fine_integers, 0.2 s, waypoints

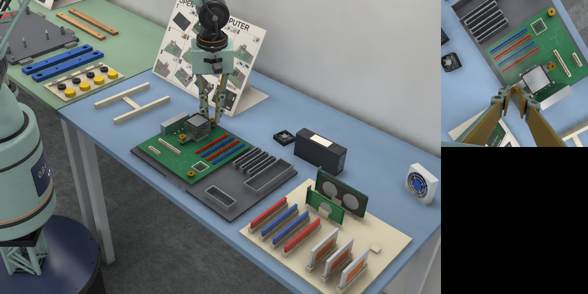R 666 107 848, 0 0 -100, -100 -8 0, 21. Base. Camera 700 -1223 1744, 0 79 -61, 100 1 1
66574,10665,84758,23115,-21233,-60,2068,0,0,0

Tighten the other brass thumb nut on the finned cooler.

66574,10665,84758,22879,-21575,39,0,0,8,2
